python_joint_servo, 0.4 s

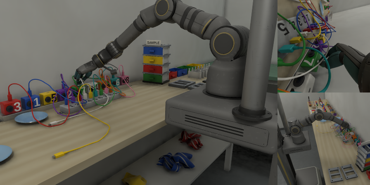R joints 5 59 8 69 -107 -37 31, 680 114 80, 57 5 -82, 14 98 16, 0, tips 11 34 104, 14 42 104, 6 37 54. Torso joints 534. Base. Camera -204 768 326, 61 -75 -26, -77 -64 0
arm.servo_j([0.086, 1.025, 0.133, 1.197, -1.874, -0.644, 0.536])
arm.gripper.move(0.000)
arm.move_thumb(0.011, 0.034, 0.104)
arm.move_index(0.014, 0.042, 0.104)
arm.move_middle(0.006, 0.037, 0.054)
torso.move(0.534)
base.move(0.000, 0.000, 0.000)

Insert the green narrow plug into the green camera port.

arm.servo_j([0.076, 1.023, 0.117, 1.182, -1.896, -0.657, 0.563])
arm.gripper.move(0.014)
arm.move_thumb(0.013, 0.020, 0.105)
arm.move_index(0.013, 0.057, 0.105)
arm.move_middle(0.005, 0.038, 0.060)
